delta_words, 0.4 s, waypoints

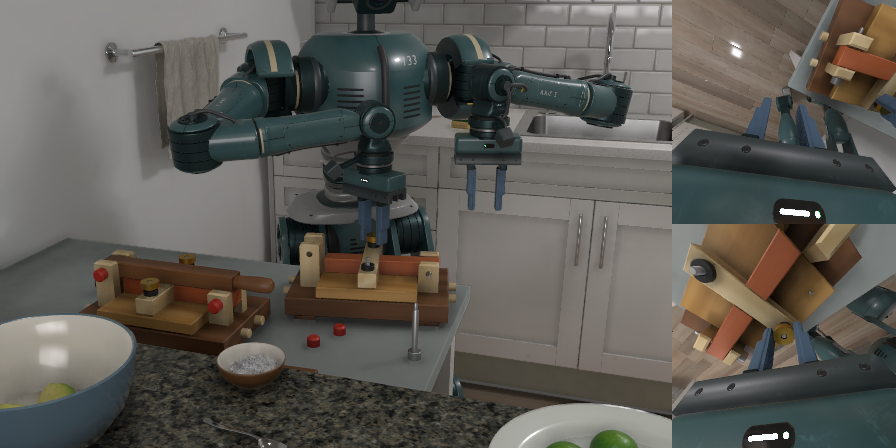R 64 435 1261, 0 100 0, -71 0 71, 27. L 259 375 1258, 0 100 0, -99 1 10, 35. Base. Camera 543, 0 31 95, 100 1 0

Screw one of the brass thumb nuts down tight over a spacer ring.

R down 3 cw 1 close 4 L near 1 B500500500
